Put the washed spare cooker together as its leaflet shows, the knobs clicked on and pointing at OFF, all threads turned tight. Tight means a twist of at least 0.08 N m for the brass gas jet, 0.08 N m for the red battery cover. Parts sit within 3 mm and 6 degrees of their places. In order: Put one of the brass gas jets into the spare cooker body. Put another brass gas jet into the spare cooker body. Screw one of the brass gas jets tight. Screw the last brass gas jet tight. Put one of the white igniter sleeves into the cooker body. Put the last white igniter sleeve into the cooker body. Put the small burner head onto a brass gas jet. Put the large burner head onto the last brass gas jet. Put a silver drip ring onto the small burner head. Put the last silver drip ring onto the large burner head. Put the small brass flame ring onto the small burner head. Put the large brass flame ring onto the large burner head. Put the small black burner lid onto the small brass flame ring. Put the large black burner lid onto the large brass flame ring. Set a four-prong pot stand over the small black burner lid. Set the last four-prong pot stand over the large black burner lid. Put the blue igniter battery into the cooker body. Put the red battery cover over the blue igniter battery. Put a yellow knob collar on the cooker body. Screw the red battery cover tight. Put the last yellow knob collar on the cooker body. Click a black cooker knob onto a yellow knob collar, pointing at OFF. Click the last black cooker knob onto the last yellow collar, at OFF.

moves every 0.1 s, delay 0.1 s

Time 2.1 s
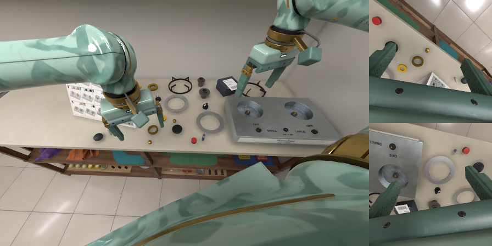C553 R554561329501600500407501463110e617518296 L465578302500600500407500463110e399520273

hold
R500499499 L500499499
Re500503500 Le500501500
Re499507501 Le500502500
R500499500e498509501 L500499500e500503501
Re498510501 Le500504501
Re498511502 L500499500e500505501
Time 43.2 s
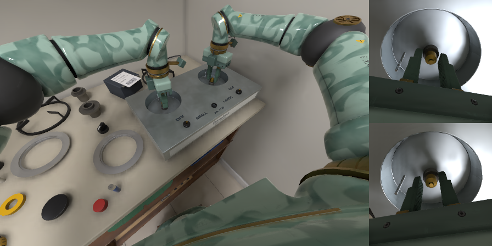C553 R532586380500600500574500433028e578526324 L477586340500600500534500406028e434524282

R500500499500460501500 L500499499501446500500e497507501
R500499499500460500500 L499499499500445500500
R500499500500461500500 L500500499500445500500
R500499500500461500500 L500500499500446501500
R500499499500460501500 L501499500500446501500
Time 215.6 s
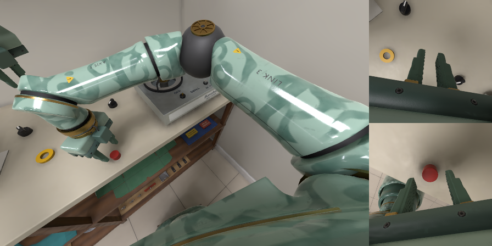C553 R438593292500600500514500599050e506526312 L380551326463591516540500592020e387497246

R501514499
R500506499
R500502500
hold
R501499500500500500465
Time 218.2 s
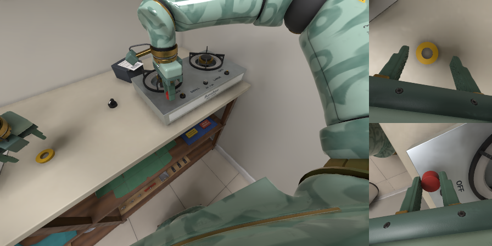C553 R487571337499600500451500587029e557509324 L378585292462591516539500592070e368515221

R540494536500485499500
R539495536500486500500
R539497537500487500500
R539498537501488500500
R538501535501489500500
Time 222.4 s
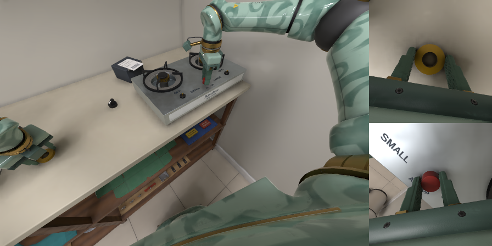C553 R522580369500600500493500600029e578517323 L376600292463592516539500592049e367521224

R501502498499556499500
R501502498499556499500
R501502498499557499500
R500502497499557500500
R500502497499557500500
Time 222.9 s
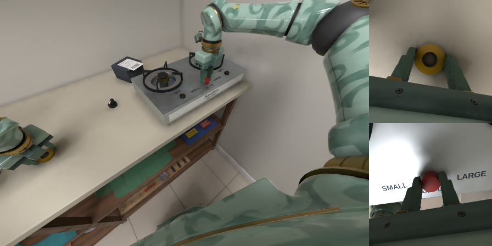C553 R522580369500600500582500557029e578519323 L376600292463592516539500592049e367521224

R500501497499557499500
R500501497499556500500
R499501496499556500500
R499501496499557500500
R499501497499557500500
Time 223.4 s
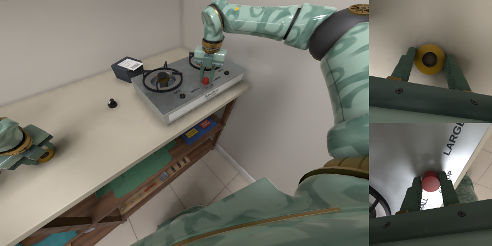C553 R522580369500600501595500468029e579522324 L376600292463592516539500592049e367521224

R498500497498556500500
R498500497499556500500
R498500497499556500500e499503501
R498500498499557500500
R498500498499557500500
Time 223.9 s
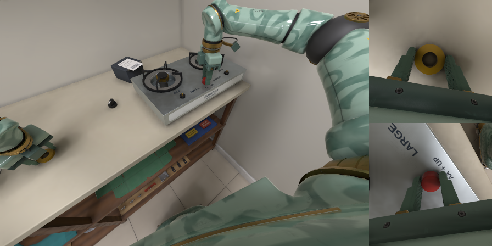C553 R523580369500600501521501402029e580525324 L376600292463592516539500592049e367521224

R497499498499556500500
R497499499499556501500
R497499499499552501500
R498499499499534501500
hold
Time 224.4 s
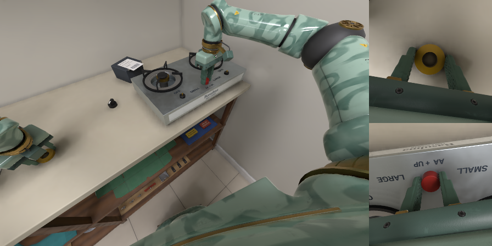C553 R523580368501600501428501431029e580528324 L376600292463592516539500592049e367521224

R498499500
hold
R500499500500500500500
hold
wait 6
R500499500500500500511
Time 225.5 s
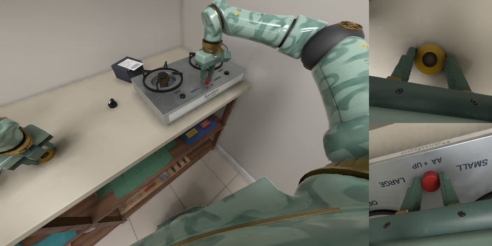C553 R523580368501600500420501439029e580529324 L376600292463592516539500592049e367521224

hold
hold
R500500499500486501500
R499500499500465501500
R499500499500451501500
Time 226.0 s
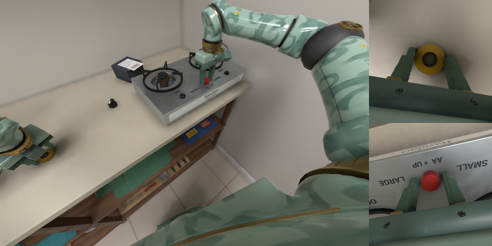C553 R523580368500600500425500433040e580528324 L376600292463592516539500592049e367521224

R499499500500447500500
R500499500500446500500
R500499500500446501500
R500499499500446501500
R501500499501446500500
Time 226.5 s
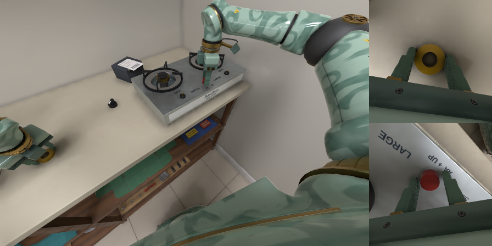C553 R522580369500600500511500401040e580525324 L376600292463592516539500592049e367521224

R501500500501446500500
R500499500500447500500
R500499499500447500500
R500499500500446501500
R500500500500446501500
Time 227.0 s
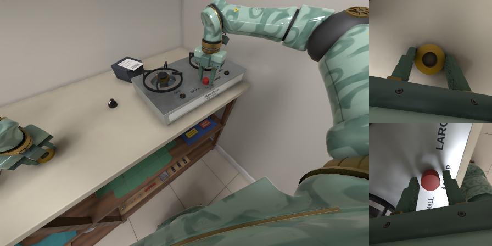C553 R522580368500600500589500455040e579523324 L376600292463592516539500592049e367521224

R500500500500446501500
R500499499500446500500
R501499499501446500500
R501499500500447501500
R500499500500447501500
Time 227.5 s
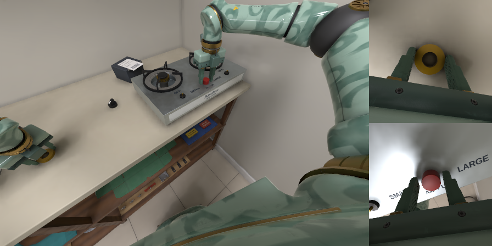C553 R522580368501600500590500543040e579520324 L376600292463592516539500592049e367521224

R500499500500446501500
R500500499500446501500
R501500500500446501500
R501499500500446500500
R500499500500447500500
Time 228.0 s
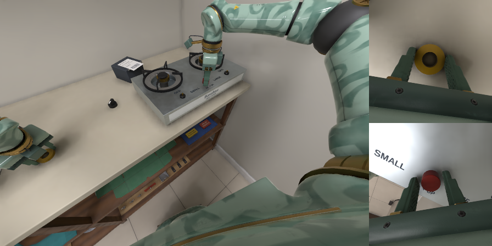C553 R522581369500600500503500600040e579519323 L376600292463592516539500592049e367521224

R500500499500447501500
R500500499500446501500e499494499
R500499500500446501500
R500499500500460500500
R500499499500482500500
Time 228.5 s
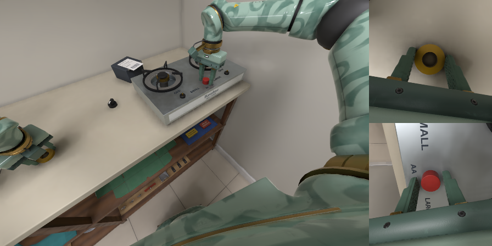C553 R522580369500600500418500557040e578516323 L376599292463592516539500592049e367521224

hold
R500499500500500500477
hold
hold
hold
